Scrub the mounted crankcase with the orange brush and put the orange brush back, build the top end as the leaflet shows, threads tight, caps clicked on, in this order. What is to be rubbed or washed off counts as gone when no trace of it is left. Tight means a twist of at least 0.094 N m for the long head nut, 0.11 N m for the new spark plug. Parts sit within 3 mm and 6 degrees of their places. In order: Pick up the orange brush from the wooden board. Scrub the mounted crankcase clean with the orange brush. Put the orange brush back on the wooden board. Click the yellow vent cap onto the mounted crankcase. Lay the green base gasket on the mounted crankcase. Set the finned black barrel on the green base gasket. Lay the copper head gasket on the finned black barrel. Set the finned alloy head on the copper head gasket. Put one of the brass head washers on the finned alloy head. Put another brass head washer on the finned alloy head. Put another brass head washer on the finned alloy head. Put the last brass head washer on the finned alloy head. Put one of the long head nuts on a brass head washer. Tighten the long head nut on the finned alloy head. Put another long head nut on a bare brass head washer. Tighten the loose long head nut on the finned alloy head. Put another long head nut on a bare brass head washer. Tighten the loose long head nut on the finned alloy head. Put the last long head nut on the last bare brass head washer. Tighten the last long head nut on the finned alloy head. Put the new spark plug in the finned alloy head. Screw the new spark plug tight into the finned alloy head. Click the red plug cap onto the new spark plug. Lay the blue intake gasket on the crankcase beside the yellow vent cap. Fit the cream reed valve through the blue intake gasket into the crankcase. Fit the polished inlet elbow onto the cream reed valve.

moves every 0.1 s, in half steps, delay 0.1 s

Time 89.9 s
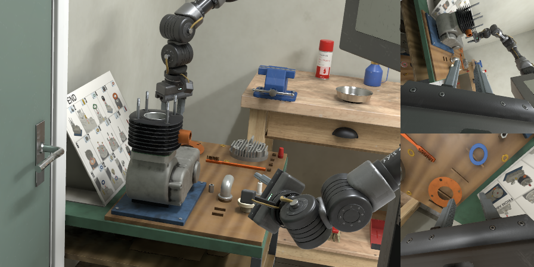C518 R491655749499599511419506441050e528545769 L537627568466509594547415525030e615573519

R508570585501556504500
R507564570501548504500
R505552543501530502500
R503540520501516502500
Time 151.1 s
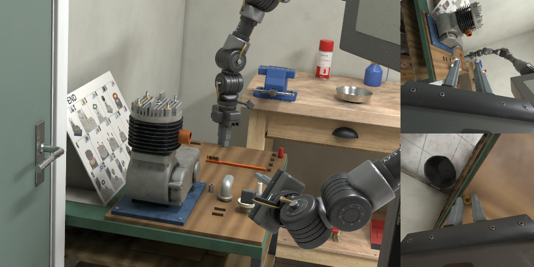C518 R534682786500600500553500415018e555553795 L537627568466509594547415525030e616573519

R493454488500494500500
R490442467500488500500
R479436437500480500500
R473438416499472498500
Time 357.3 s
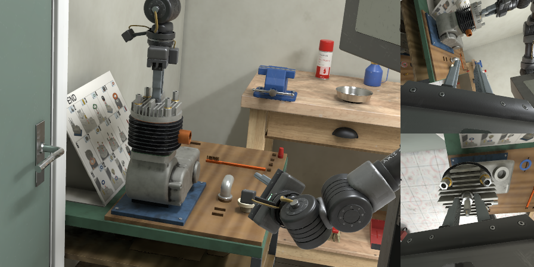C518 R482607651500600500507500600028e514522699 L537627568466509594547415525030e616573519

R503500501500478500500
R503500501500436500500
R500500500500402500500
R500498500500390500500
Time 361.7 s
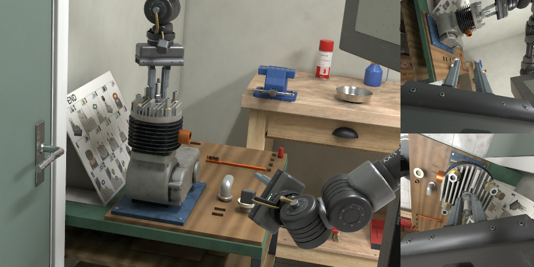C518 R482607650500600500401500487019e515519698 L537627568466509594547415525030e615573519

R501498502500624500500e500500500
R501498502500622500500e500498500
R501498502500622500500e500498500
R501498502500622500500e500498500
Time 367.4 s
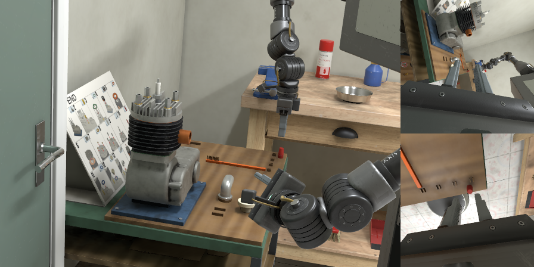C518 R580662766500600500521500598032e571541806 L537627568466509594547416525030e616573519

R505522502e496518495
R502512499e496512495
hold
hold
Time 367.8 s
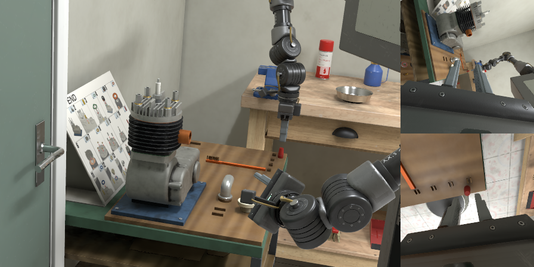C518 R581666767500600500521500598032e570544805 L537627568466509594547415525030e616573519

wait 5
R499500498
hold
hold
hold
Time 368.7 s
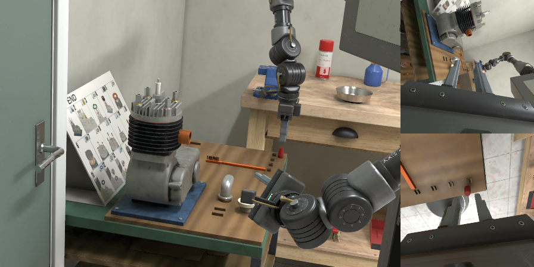C518 R581666766500600500521500598032e570544805 L537627568466509594547415525030e616573519

R502508499
R502516499
R501532502500502500500
R501544502
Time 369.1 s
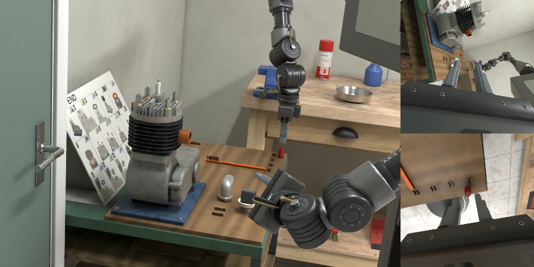C518 R581669766500600500521500598032e569547804 L537627568466509594547415525030e616573519

R499552503
R500552500
R500540500
R502528499
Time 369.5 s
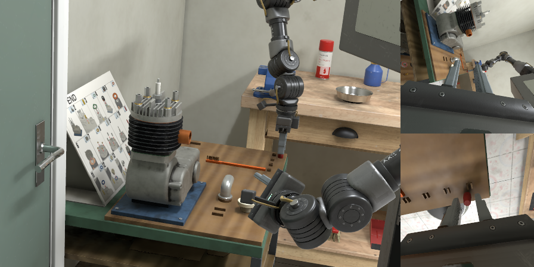C518 R581678767500600500522500598032e566554801 L537627568466509594547415525030e616573519

R500514500
R500506500
hold
R501500502501500502468
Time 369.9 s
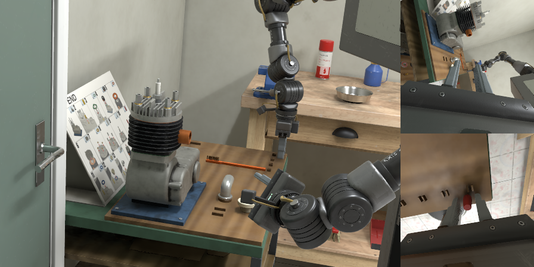C518 R581681767500600500522500598032e565557800 L537627568466509594547415525030e616573519

hold
hold
hold
hold
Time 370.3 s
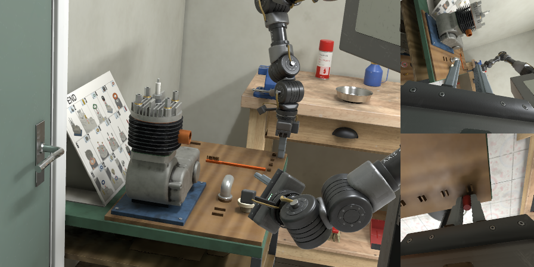C518 R581681767499600500522500598017e565557800 L537627568466509594547415525030e616573519

hold
R500486500
R497470497
R486450486500496500500
R475440467499490498500
R454434447500482500500
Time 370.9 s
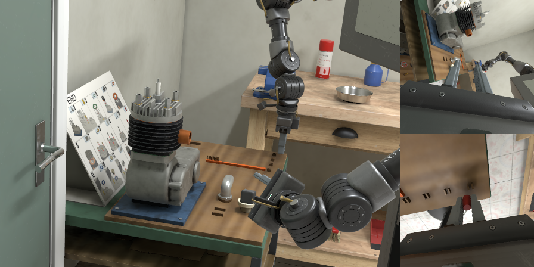C518 R580674765499600500520500598017e567551802 L537627568466509594547415525030e616573519

R439436429500478500500
R431438419502474499500
R428438416502472499500
R429440418502472499500e428508456
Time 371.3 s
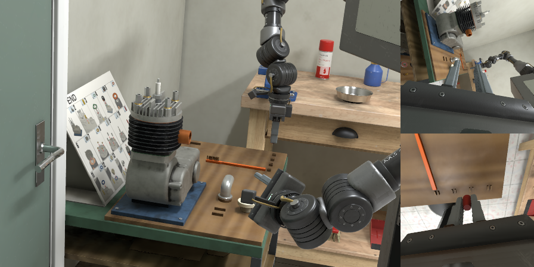C518 R569662751500600500505500600017e561549800 L537627568466509594547415525030e616573519

R429440418500474500500e420506445
R427438419500474500500
R429438420502474499500
R429438418502474499500
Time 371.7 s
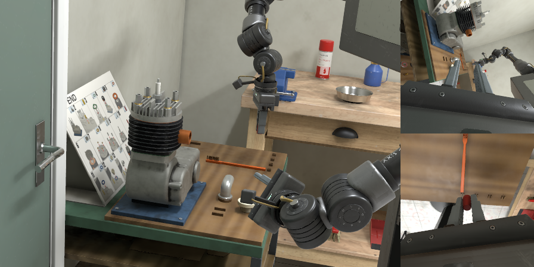C518 R555650736499600499488501599017e546549789 L537627568466509594547415525030e616573519

R431440417502474499500
R431440417502474499500e419470419
R429438418502472499500e421450414
R429438418500472500500e428432411
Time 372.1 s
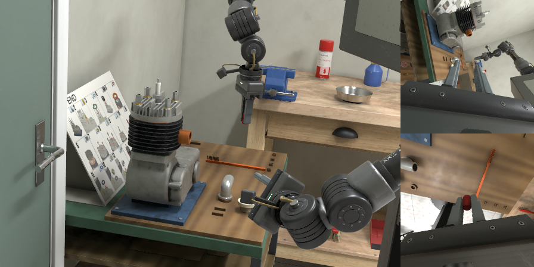C518 R543639722500600500473500596017e534547777 L537627568466509594547415525030e616573519

R431438417500474500500e439430412
R431438417500474500500e450436418
R431438419500474500500e460434417
R431438419500474500500e467434423
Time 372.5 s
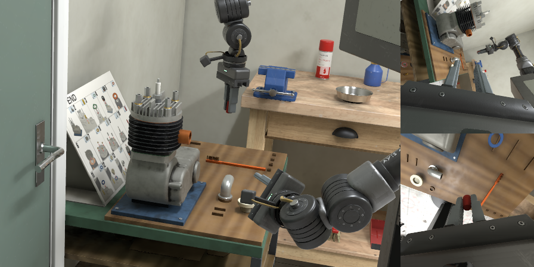C518 R528626704500600500454500589017e520531757 L537627568466509594547415525030e616573519

R429436418500474500500e472436421
R429436418500474500500e478446425
R431438419500474500500e484438423
R429438418499472503500e489434414
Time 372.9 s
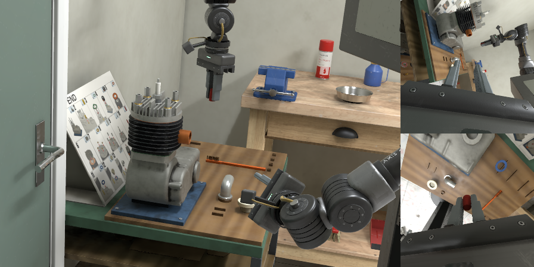C518 R514613688500600500439500579017e516519742 L537627568466509594547415525030e616573519

R429438420499474503500e494440415
R431438417498474501500
R429438418500474500500
R429438420501474502500
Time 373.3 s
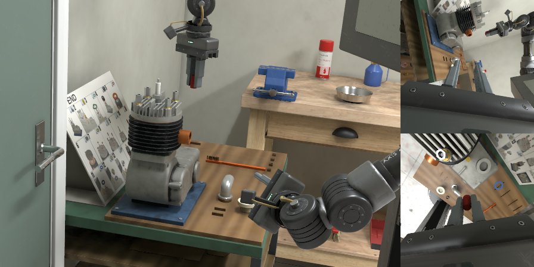C518 R501601672500600500426500567017e515509725 L537627568466509594547415525030e616573519

R429438420501474502500
R435444424501476502500
R442450430500478500500
R454468447501482502500
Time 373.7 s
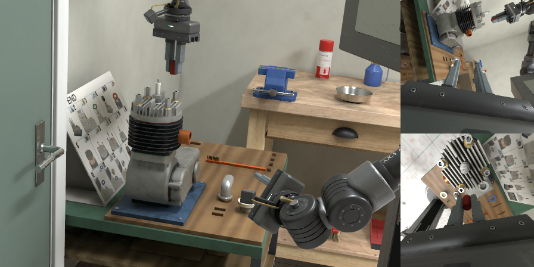C518 R489591659500600500417500555017e516504711 L537627568466509594547415525030e616573519

R467486463499486503500
R483506483
R493516494
R499518503e499506496
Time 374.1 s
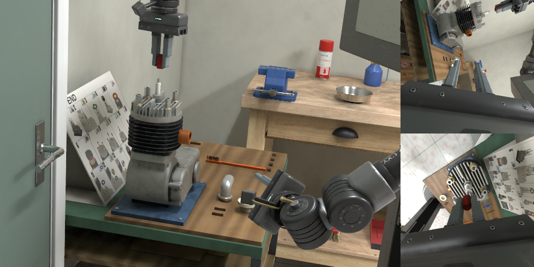C518 R482587650500600500412500547017e518504699 L537627568466509594547415525030e616573519

R501514502e500500496
Re501500497
hold
hold
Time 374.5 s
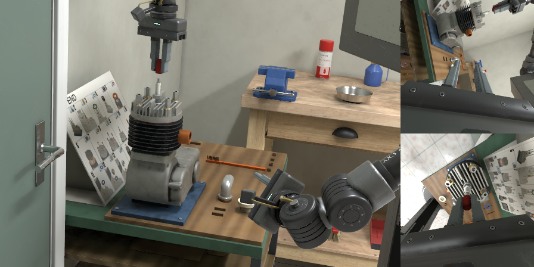C518 R482590650499600500412499547017e518504699 L537627568466509594547415525030e616573519

hold
R499500503
hold
hold
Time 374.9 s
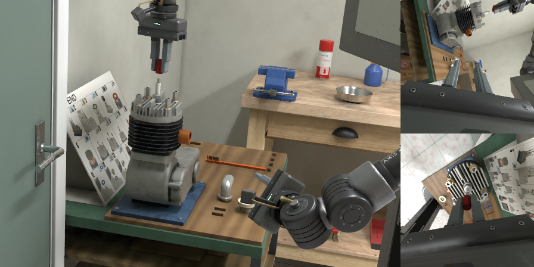C518 R482590651499600500412499547017e518504699 L537627568466509594547415525030e616573519

R500500500
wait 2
R499510503501500497500
R499520503
R499526503
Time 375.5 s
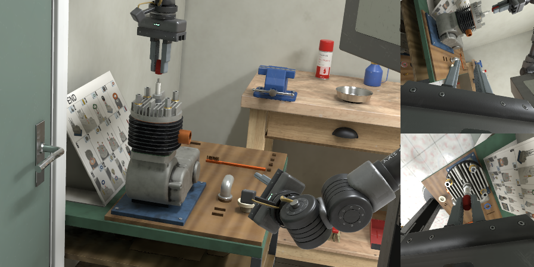C518 R482592651500600500412500547017e518506698 L537627568466509594547415525030e616573519

R500526500
R500524500
R500522500
R501516502
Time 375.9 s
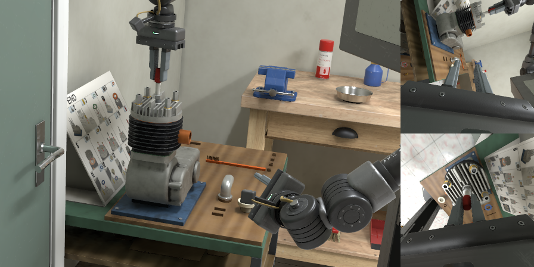C518 R482596651500600500412500547017e517508698 L537627568466509594547415525030e616573519

R498516501
R498518501
R498516501
R498512501
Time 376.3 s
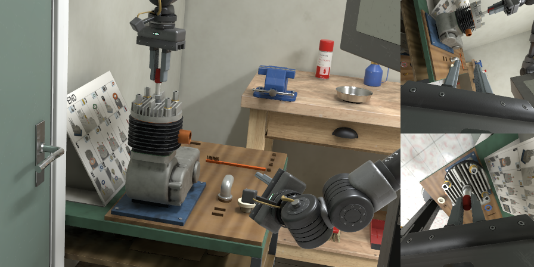C518 R482596651500600500412500547017e517509698 L537627568466509594547416525030e616573519

R498506501
R498500501
R498494501
R498492501
